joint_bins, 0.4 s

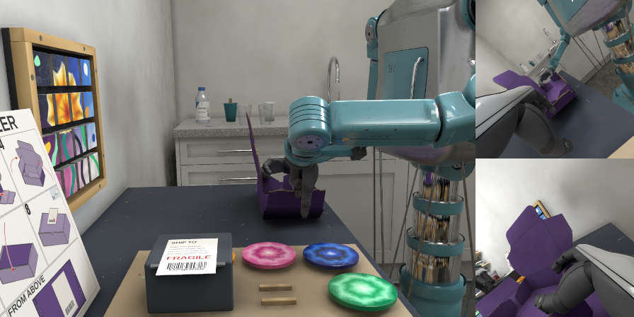R joints -6 11 -2 84 113 -46 -31, 408 -118 65, 13 98 -16, 99 -11 11, 57, tips 21 13 124, 21 83 125, 8 86 125. L joints 39 35 -33 73 94 -84 -85, 453 212 88, -2 -20 -98, 12 97 -20, 39, tips 15 -11 125, 15 -86 126, 6 -44 75. Torso joints 374. Base. Camera 690 958 322, -14 -97 -18, -99 15 -2

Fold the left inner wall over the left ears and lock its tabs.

128 128 128 128 128 128 128 155 128 128 128 128 128 128 128 128 128 123 116 127 143 127 137 144 40 128 120 128 128 139 128 128 128 128 128 128 128 128
